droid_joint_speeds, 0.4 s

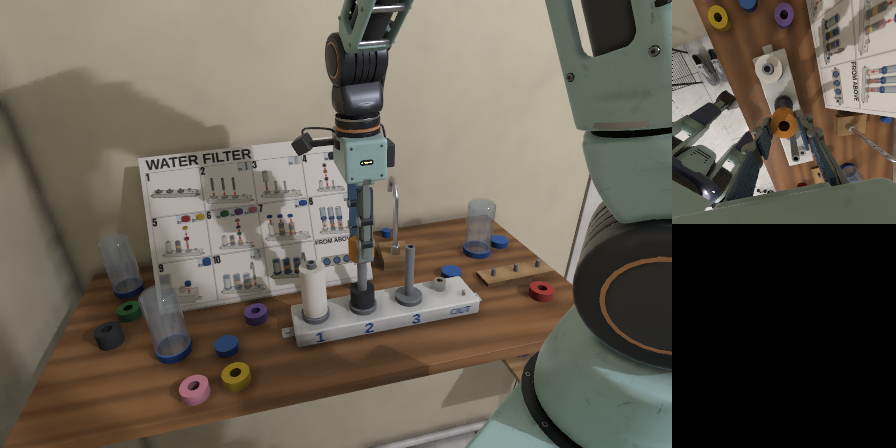R joints -14 16 -28 121 11 45 -80, 417 -78 1023, 0 0 -100, 85 -52 0, 39. Torso joints 414. Base. Camera 0 335 1367, 67 -58 -47, -68 -74 -5

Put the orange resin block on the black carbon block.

[0.06, 0.11, 0.05, 0.05, 0.09, -0.15, -0.07, 0.76, 0.000, 0.000, 0.000, 0.000]
